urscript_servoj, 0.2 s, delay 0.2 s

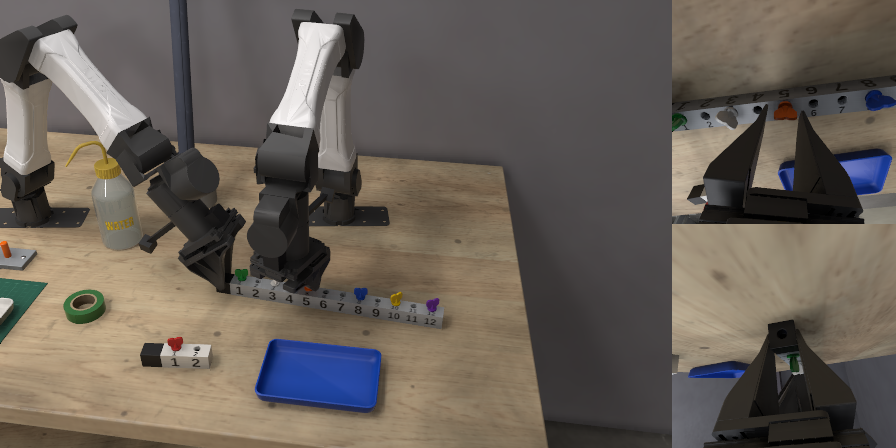R joints 58 21 109 13 80 -14, 279 94 20, 15 59 -79, -97 25 0, 25. L joints 16 9 113 58 90 -18, 313 240 44, 1 0 -100, 56 83 0, 32. Camera 1117 256 710, -82 3 -57, 3 100 1
servoj([1.0193, 0.3606, 1.9082, 0.2339, 1.3897, -0.2415]) # right
rq_move(171) # right
servoj([0.2830, 0.1501, 1.9713, 1.0118, 1.5719, -0.3073]) # left
rq_move(145) # left

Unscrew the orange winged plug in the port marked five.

rq_move(206) # right
servoj([0.3823, 0.0551, 2.0779, 1.0027, 1.5711, -1.1063]) # left
